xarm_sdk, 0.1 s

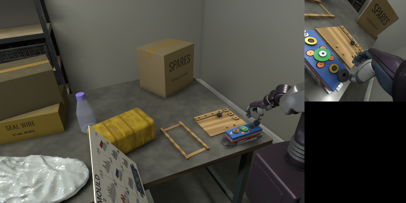R 510 -220 79, 0 0 -100, 93 36 0, 31, tips 11 19 104, 20 63 105, 5 63 105, -9 34 55, -18 33 50. Base. Camera -256 405 741, 84 -14 -52, -20 -98 -7
arm.set_servo_cartesian([510.3, -220.4, 78.9, -180.0, -0.2, 110.9])
arm.set_gripper_position(331)
arm.move_thumb(11.4, 19.1, 103.7)
arm.move_index(20.1, 63.3, 105.0)
arm.move_middle(5.3, 62.9, 104.9)
arm.move_ring(-8.6, 34.0, 55.4)
arm.move_little(-18.2, 33.1, 49.9)
base.move(0.0, 0.0, 0.0)

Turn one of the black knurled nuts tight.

arm.set_servo_cartesian([488.6, -210.3, 78.2, -180.2, -0.1, 111.8])
arm.set_gripper_position(373)
arm.move_thumb(12.4, 14.5, 104.7)
arm.move_index(20.1, 63.2, 105.0)
arm.move_middle(5.3, 62.9, 104.8)
arm.move_little(-17.5, 33.1, 49.2)
